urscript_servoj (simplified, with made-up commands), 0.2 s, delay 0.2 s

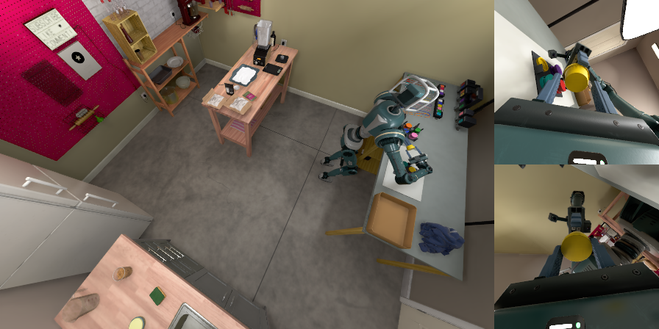R joints 56 56 -76 95 -17 78 -154, 356 -120 149, -44 90 1, -58 -27 -77, 54. L joints 22 34 -63 131 4 -19 84, 337 -79 150, 43 -90 0, -54 -25 80, 59. Torso joints 400. Base. Camera -783 -1209 1476, -15 39 -91, 96 28 -4
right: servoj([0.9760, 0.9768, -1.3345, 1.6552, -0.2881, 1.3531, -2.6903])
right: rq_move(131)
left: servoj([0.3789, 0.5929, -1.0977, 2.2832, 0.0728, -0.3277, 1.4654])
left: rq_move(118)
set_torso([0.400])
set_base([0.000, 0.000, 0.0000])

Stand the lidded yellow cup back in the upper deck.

right: servoj([1.0850, 1.0181, -1.3435, 1.6480, -0.4606, 1.3836, -2.6005])
right: rq_move(153)
left: servoj([0.3065, 0.7178, -1.0391, 2.3466, 0.1272, -0.2476, 1.5209])
set_base([0.000, 0.000, 0.0006])
